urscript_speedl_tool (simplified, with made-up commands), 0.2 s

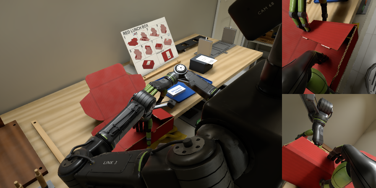R 35 603 765, -48 78 -41, -60 -63 -49, 62, tips 15 9 124, 21 85 126, 4 87 125, -12 84 122, -28 87 109. L 5 649 609, 3 96 -28, 16 -28 -94, 96, tips 16 9 122, 21 -106 124, 4 -106 125, -12 -107 122, -28 -104 102. Base. Camera 1482, -1 58 82, 100 3 0

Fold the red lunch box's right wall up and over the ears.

right: speedl(in_tool([0.000, 0.000, 0.000, 0.00, 0.00, 0.00]), a=5)
right: rq_move(104)
right: set_thumb([0.000, 0.000, 0.000])
right: set_index([0.000, 0.000, 0.000])
right: set_middle([0.000, -0.031, -0.003])
right: set_ring([0.000, 0.000, 0.000])
right: set_little([0.000, 0.000, 0.000])
left: speedl(in_tool([0.000, 0.000, 0.000, 0.00, 0.00, 0.00]), a=5)
left: rq_move(0)
left: set_thumb([0.000, 0.000, 0.000])
left: set_index([0.000, 0.000, 0.000])
left: set_middle([0.000, 0.000, 0.000])
left: set_ring([0.000, 0.000, 0.000])
left: set_little([0.000, 0.000, 0.000])
set_base([0.000, 0.000, 0.00])
